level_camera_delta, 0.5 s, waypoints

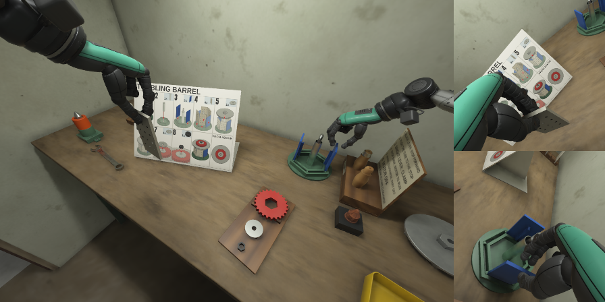R 381 358 452, -2 100 1, -81 -2 58, 17, tips 15 31 124, 23 63 126, 7 63 125, -10 40 66, -22 39 58. L -171 169 303, 0 100 1, -50 0 -86, 1, tips 15 -38 125, 23 -53 126, 7 -55 126, -10 -43 56, -22 -42 51. Base. Head 0 36. Camera 494, 0 66 75, 100 0 0

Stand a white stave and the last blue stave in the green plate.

R500391500500500500501t500500500i500500500m500499500r500500500l501500501 L500500500500500500499t503486495i499510496m499505497r500500500l500500500
